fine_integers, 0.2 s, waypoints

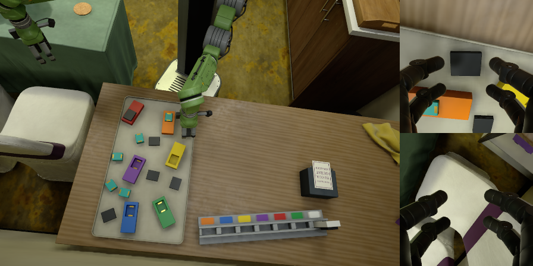R 625 -345 196, 0 0 -100, 56 83 0, 42, tips 18 -29 147, 18 29 147, -18 29 147, -18 -29 147. L 576 261 58, 0 0 -100, 85 53 1, 51, tips 19 33 146, 18 -33 146, -18 -33 146, -18 33 146. Base. Camera 947 408 981, -37 -9 -92, -45 89 10
62514,-34471,19595,9256,29998,47,4175,1842,-2900,14665,1842,2875,14662,-1842,2875,14661,-1842,-2874,14664,57560,26136,5751,15291,27418,83,5076,1884,3345,14644,1842,-3331,14611,-1842,-3328,14599,-1842,3346,14617,0,0,0

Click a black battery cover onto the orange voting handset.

62505,-34461,19606,9256,29999,55,4220,1842,-2857,14661,1842,2976,14661,-1842,2976,14661,-1842,-2974,14663,57523,26071,5270,15284,27415,81,5096,1884,3325,14648,1842,-3363,14616,-1842,-3297,14603,-1842,3378,14622,1,-1,0
